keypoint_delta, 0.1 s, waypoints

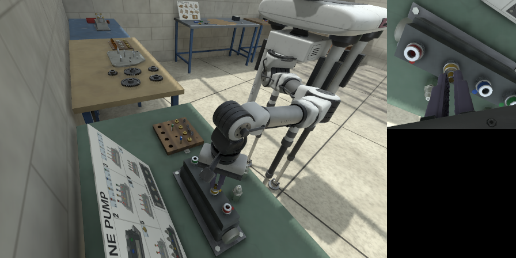R 99 441 298, 1 100 0, -94 1 34, 8. Base. Camera 596, 5 64 77, 100 -8 0

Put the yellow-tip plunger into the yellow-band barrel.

R501511500491500503506499498 B500500500
